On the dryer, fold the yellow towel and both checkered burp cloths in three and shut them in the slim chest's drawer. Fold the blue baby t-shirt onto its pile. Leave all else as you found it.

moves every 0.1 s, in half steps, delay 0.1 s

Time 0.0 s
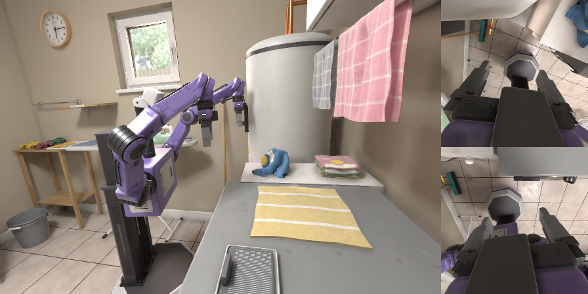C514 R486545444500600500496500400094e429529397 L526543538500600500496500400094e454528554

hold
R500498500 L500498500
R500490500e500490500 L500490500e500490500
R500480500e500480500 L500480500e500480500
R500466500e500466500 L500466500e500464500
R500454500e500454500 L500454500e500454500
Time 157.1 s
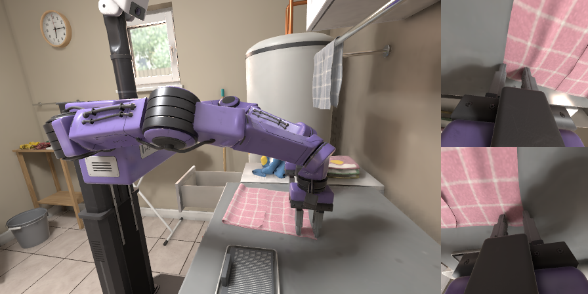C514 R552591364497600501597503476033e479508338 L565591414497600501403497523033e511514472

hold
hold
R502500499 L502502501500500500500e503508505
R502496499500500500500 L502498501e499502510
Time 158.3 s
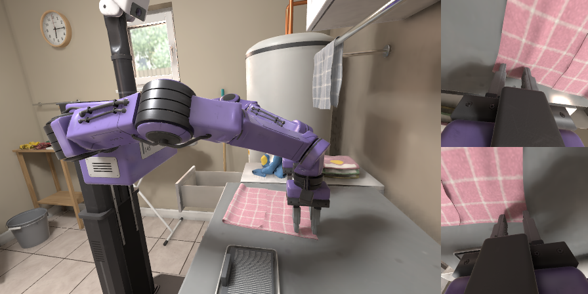C514 R550589364500600500597500476033e477505335 L563589415500600500403500523033e512511477

hold
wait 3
R502500501500504500500 L510500495500504500500
R502502501500508500500 L517502490500508500500
R504506501500512500500 L522506488500512500500
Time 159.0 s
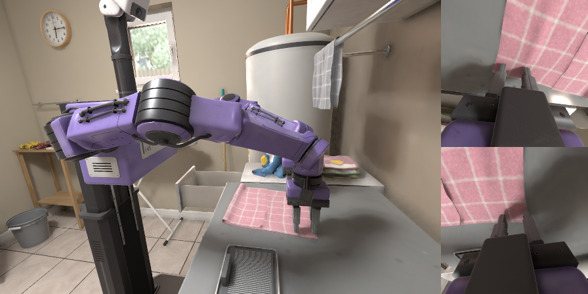C514 R550589364500600500597500475033e477505335 L564589414500600500403500525033e511512475

R504512501500512500500 L520512489500512500500
R502518501 L512516493
R502520501 L507520498
R500516500
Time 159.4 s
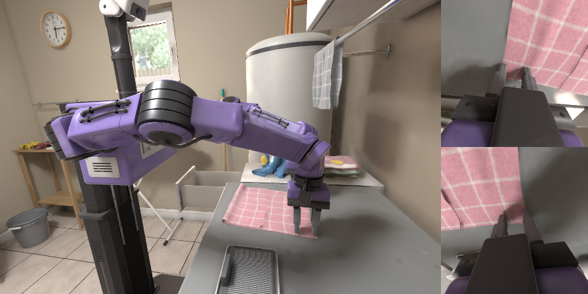C514 R551591364500600500595500470033e478506336 L566591413500600500404499529033e511515472

hold
L500508500
hold
hold
R500508500500500500495 L500508500499500502494
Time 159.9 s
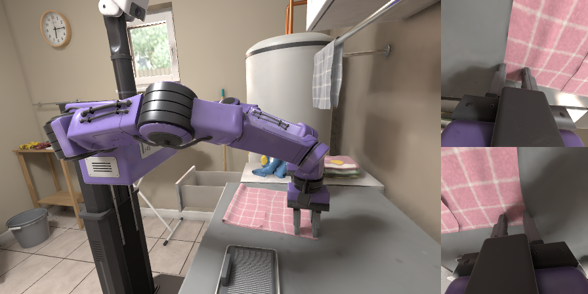C514 R551592364500600500595500470033e478506336 L566591413500600500405500530033e511515472

R498508499
hold
hold
L498508501
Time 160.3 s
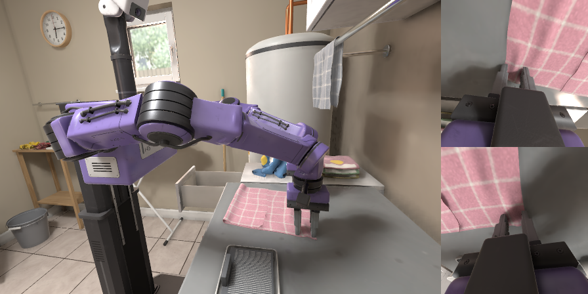C514 R551592364501600500595499470028e478506336 L566591413500600500405500530027e511515472

R500508500501500502495 L498508501500500500496
R498508499
hold
R498508499500500500500
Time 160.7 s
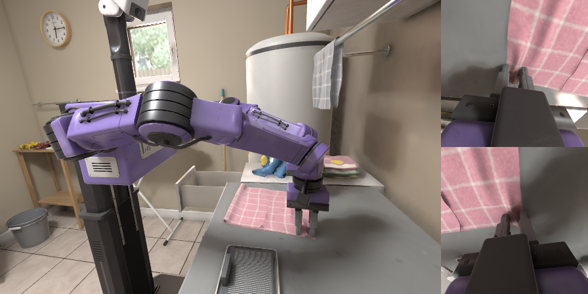C514 R551592364500600500595500470023e478506336 L566591413501600500405501530023e511515472

hold
R498508499500500500495 L498508499501500502495
L498508501
R498508501
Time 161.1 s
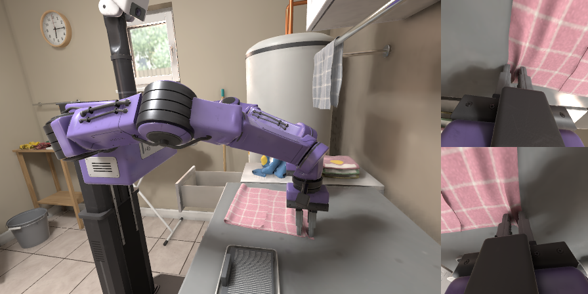C514 R550592364501600500595499470018e478506336 L566591413500600500405500530018e511515472

hold
hold
hold
R498508499499500502496 L498508499500500500495
hold
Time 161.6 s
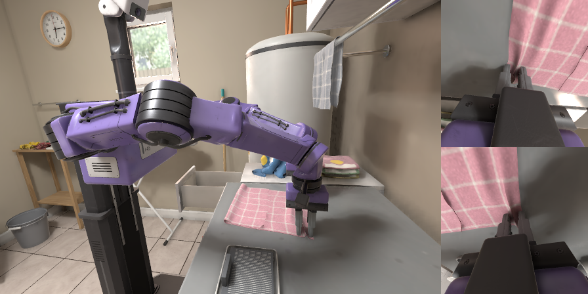C514 R550592364501600500595499470014e478505336 L566591413500600500405500530014e511515472

R498508499 L498508501
hold
hold
hold
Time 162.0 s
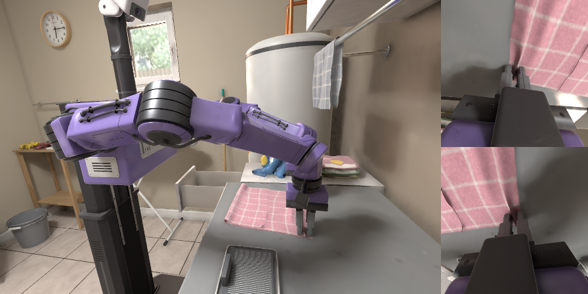C514 R550592364500600500595499470014e478505336 L566591413501600500405501530013e511514473

R498508499502500501496 L498508499499500502496
R498508501
L498508499
R498508501499500502500
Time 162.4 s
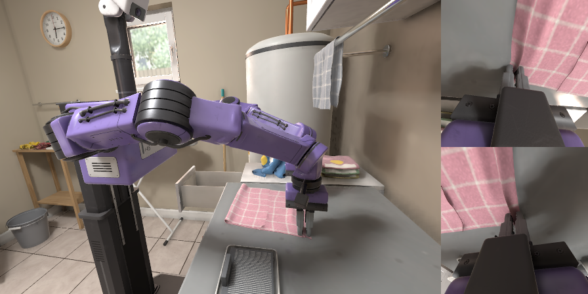C514 R550592365501600500595499470010e478505335 L566591413500600500405500530009e511514473

hold
hold
R500508500
hold
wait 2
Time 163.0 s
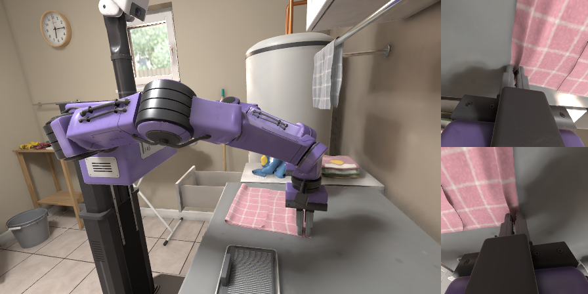C514 R550592365500600500595500469010e478505336 L566591413500600500405500530009e511514473

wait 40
R500508500500500500497 L498508499499500502497
R498508499
L498508501
R498508499502500501503 L498508501502500501503
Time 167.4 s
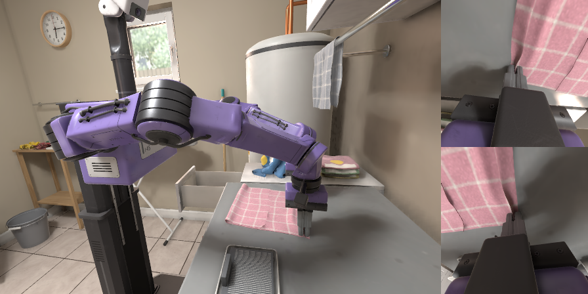C514 R550592365501600500595499469004e478505336 L565591413500600500405500530004e511514473

hold
hold
hold
R498508499499500502500 L500508500499500502500
R498508499499500502495 L498508499499500502495
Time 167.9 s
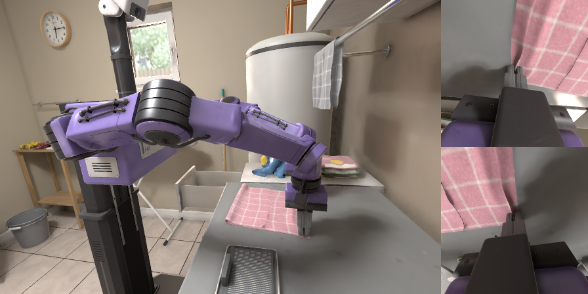C514 R550592365501600500595499469004e477505335 L565591413501600500405500530005e511514473

hold
R498508499
hold
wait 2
R498502499499498496500 L498502501499500496500
